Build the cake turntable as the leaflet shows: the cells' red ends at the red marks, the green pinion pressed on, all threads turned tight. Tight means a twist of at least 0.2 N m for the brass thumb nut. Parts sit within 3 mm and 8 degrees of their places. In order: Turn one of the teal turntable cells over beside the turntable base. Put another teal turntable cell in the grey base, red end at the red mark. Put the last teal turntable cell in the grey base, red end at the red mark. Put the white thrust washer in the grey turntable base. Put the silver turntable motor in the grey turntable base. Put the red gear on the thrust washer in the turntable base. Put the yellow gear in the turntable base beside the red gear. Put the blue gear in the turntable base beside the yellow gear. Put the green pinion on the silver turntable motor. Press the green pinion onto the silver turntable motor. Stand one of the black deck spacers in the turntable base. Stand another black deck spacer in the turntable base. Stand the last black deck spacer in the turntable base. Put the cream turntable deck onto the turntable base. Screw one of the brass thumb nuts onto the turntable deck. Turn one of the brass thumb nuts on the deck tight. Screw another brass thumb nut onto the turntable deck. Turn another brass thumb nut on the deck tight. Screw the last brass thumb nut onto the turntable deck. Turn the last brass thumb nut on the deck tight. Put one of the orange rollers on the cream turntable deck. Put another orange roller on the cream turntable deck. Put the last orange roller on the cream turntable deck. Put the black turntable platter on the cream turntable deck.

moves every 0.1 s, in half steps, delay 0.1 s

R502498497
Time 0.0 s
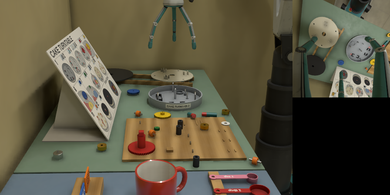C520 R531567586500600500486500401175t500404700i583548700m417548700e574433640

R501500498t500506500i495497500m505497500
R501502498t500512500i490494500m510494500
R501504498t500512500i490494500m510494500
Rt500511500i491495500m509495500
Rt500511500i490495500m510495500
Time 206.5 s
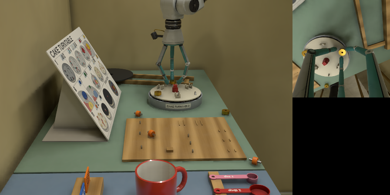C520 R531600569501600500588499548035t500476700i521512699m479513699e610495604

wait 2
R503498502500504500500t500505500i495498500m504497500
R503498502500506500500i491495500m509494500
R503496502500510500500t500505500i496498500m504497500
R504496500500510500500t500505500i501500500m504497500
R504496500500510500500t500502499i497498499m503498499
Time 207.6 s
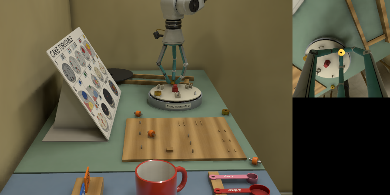C520 R531600570501600500596499527021t500484699i515508699m485508699e610495604

R502496501500646500500i491496497m510494496e502504501
R503496499500650500500t500507498i489495497m511492496
R503496499500650500500t500508498i488494496m513491495
R503496499500650500500t500509498i487493496
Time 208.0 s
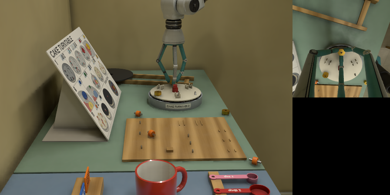C520 R531600570500600499584499446020t500484698i515508699m485508699e611495604

R503496499500650500500
R503496499500650500500m513491495e503506502
R503498499500650500500i486493495
R504498498500650500500
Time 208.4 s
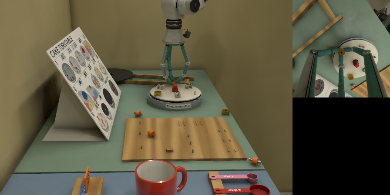C520 R531600570500600499512499401020t500484699i515508699m486508699e611495604

R504498498500650500500
R504496498500650500500
R504496498500650500500
R504498498500650500500e496506500
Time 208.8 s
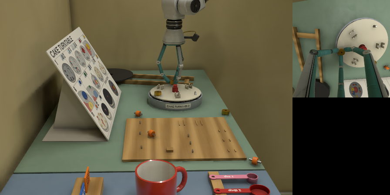C520 R531600570499600500432500427020t500484699i515508699m486507699e611495604

R504498498500650500500
R501498498500650500500
R501498498500650500500
R501496498500650500500
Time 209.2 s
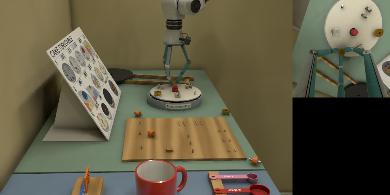C520 R531600570500600501400500506020t500484699i515507699m486507699e611495604

R501496498500650500500e502504501
R501498498500650500500
R501498498500650500500
R501498498500652500500
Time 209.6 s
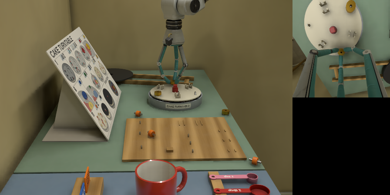C520 R531600570500600501441500581020t500484699i515507699m486507699e611496604

R501498498500652500500e502502501
R501498498502650501500
R501498498502642501500
R500496500502602501500
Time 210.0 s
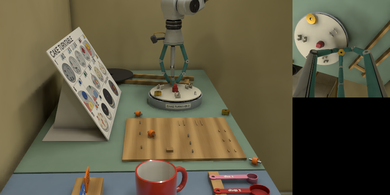C520 R531600570501600500525500597020t500484699i515507699m485507699e611496604

hold
hold
hold
hold
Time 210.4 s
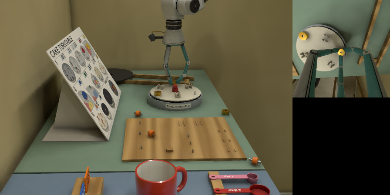C520 R531600570501600500556499583020t500484699i515508699m485506699e611496604

R502498501500504500500t500507498i490495497m510495497
R502498501500498500500t500502499i497498499m503498499
R502498501500456500500t500499500i501500500m499500500
R503498499500404500500t500499500i501501500m499501500e503504502
R503498499500366500500t500498500i502501500m499501500
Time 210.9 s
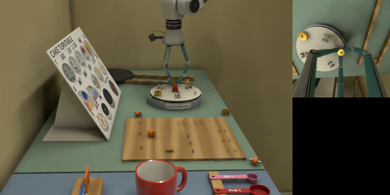C520 R531600570501600500556499583021t500483699i515508699m484507700e610496604

R504498498500350500500t500498500i502501500m499502500
R504496498500348500500t500495500i505503500m495503500
R504496498499346502500t500495500m496504500
R501496498499348502500e503500502
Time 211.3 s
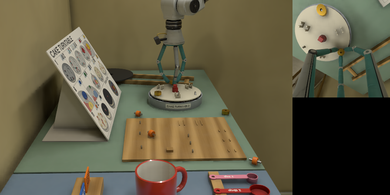C520 R531600570500600501473499596029t500479699i518510699m481509700e611496604

R503498499500348500500t500499500
R503498499500348500500
R504498498500346500500
R504498498500346500500
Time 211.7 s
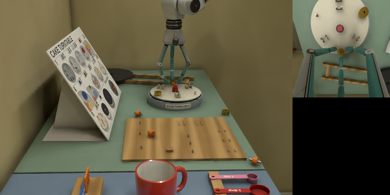C520 R531600570500600500408500540036t500476699i521512699m479512700e611496604

R503496499500346500500e502502501
R503496499500348500500
R503496499500348500500
R503496499500348500500
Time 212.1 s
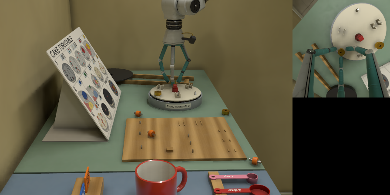C520 R531600570500600500412500453036t500476699i521512699m479512700e611495604

R503498499500346500500
R501498498500346500500e496504500
R501498498499346502500
R501496498499348502500
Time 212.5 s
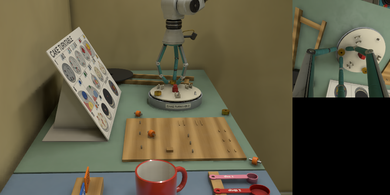C520 R531600570500600500482500402036t500476699i521512699m479512700e611495604

R503496499499348502500
R504496498502348501500
R504498498502346501500e496504500
R504498498502346501500
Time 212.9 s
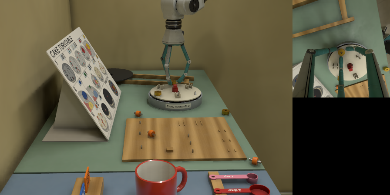C520 R531600570500600499565499424036t500476699i521512699m479512700e611495604

R503498499499346502500
R503498499500348500500
R503496499500356500500
R501496498500396500500
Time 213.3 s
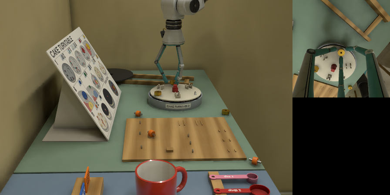C520 R531600570500600500600500504036t500476699i521512699m479512700e610495604

hold
hold
hold
hold
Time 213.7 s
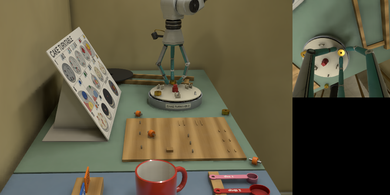C520 R531600570501600500588499547036t500476699i521512699m479512700e610494604

R504498498500502500500t500502500i498499500m503499500
R504498498500506500500t500508500i493496500m505498500e502508501
R504498498500508500500t500510500i491495500
R504496498500510500500t500504500i496498500m505497500
R504496498500510500500t500499500i500501500m505497500
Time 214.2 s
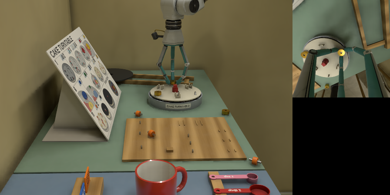C520 R531600570501600500589499545024t500483699i516509700m483510700e610495604

R504496498500518500500t500502499i497499499m502499499
R504496498500556500500t500508498i491495497m506496497
R503498499500600500500i490495497m507496497
R503498499500634500500t500508498i489495497m508494497
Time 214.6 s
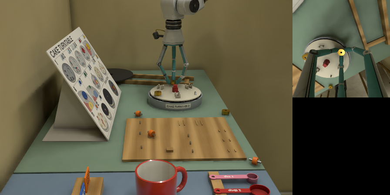C520 R531600570501600500594499534022t500483699i516508700m486509699e610495604

R503496499502646501500i489495496
R503496499502650501500t500508498i488494496m509493497e502504501
R504498498500650500500t500510497i487493495m510492496
R504496498500650500500i486492495m511491495
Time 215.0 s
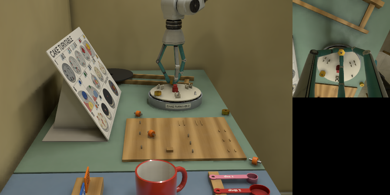C520 R531600570500600500589500455020t500484699i515508699m486509699e611495604

R504498498500650500500t500511496i485492494m512491495
R503496499500650500500i485492495
R503496499500650500500e502504501
R503496499500650500500
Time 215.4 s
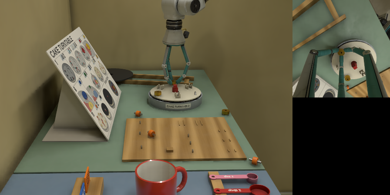C520 R531601570500600500523500403020t500484699i514508699m486509699e611495604

R504498498500650500500
R504496498500650500500
R504496498500650500500
R503496499500650500500e502504501
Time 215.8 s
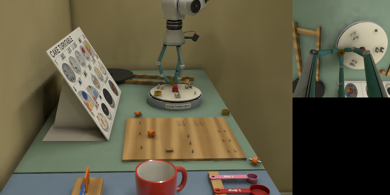C520 R531601570499600500440500420020t500484699i514509699m486509699e611495604

R501498498500650500500
R501498498500650500500
R503496499500650500500
R503496499500650500500m511490496
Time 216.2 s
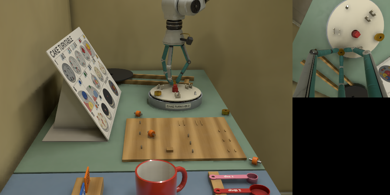C520 R531601570500600500400500495020t500484699i514508699m486509699e611495604

R503496499500650500500e497506501
R503498499500652500500
R504498498500652500500
R504498498500650500500
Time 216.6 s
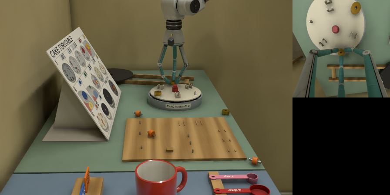C520 R531601570500600500433500574020t500484699i514508699m486508699e611496604

R504498498500650500500
R503498499500650500500e502504501
R504496498500642500500
R504496498500602500500
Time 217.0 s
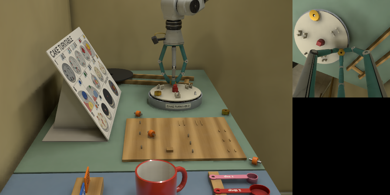C520 R531601570500600500514500599020t500484699i514509699m486508699e611496604

hold
Rt500508498i489495496m506493497
hold
hold
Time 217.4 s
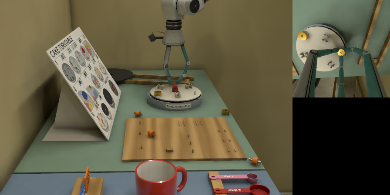C520 R531601570500600500556500583020t500484699i514509699m486508699e611496604

R503498499500504500500t500506498i492496497m505495498
R504498498500498500500t500502499i497498499m502498499
R504498498500458500500t500499500i501500500m500501500
R504496498502406501500t500499500i501501500m499501500
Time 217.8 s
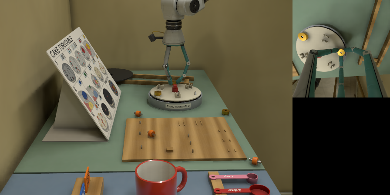C520 R531601570501600500556500583021t500483699i515509699m486509699e611496604

R501498498502366501500t500498500i501501500m498501500e496504500
R503498499500352500500t500498500i502501500m498501500
R501496498500348500500t500495500i505502500m495503500
R503496499500348500500
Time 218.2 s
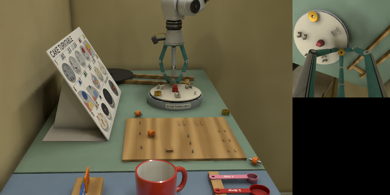C520 R531601570500600501507499600025t500481699i516510700m484510699e611496604

R504496498500346500500
R503496499500346500500t500499500e502502501
R503498499500346500500m499500500
R503498499500348500500
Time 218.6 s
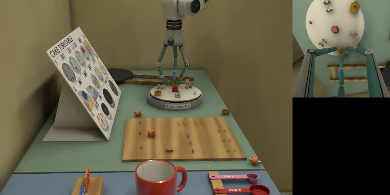C520 R531601570500600501419500559035t500476699i521512700m479512699e611495604

R503498499500348500500
R503496499500348500500
R503496499500346500500e502502501
R503496499500346500500
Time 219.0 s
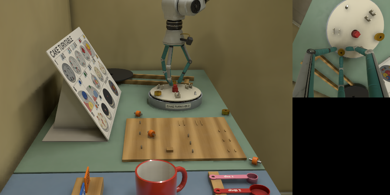C520 R531601570500600500403500474035t500476699i521512700m479512699e611495604

R502498497500346500500
R504498498500348500500
R502498497500348500500
R503496499500348500500e496504500
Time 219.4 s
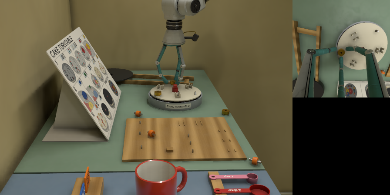C520 R531601570500600500460500408035t500476699i521512700m479512699e611495604

R503496499500346500500
R501496498500346500500
R503498499500346500500
R503498499499348502500
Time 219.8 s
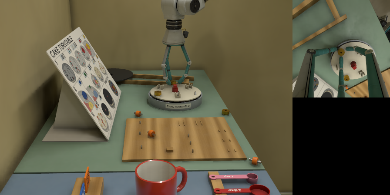C520 R531601570500600500546499411035t500476699i521512700m479512699e611495604

R503498499499348502500e500504500
R503496499499348502500
R502496497500346500500
R501496498502354501500
